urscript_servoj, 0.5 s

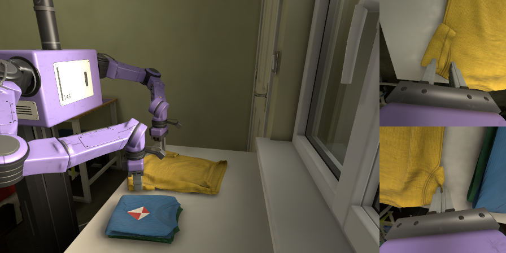R joints 52 45 103 113 -85 -100 -105, 408 -123 785, -3 8 -100, 36 -93 -9, 4. L joints 69 51 84 118 -85 -91 -87, 398 162 787, 0 0 -100, -7 -100 0, 33. Torso joints 744. Base. Camera 723 -786 1258, -18 93 -33, 98 20 1
servoj([0.9115, 0.7908, 1.7982, 1.9683, -1.4884, -1.7411, -1.8411]) # right
rq_move(243) # right
servoj([1.2101, 0.8986, 1.4613, 2.0523, -1.4888, -1.5955, -1.5215]) # left
rq_move(165) # left
set_torso([0.744])
set_base([0.000, 0.000, 0.0000])

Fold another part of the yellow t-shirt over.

rq_move(254) # right
servoj([1.1995, 0.8946, 1.4540, 2.0418, -1.5097, -1.5775, -1.5297]) # left
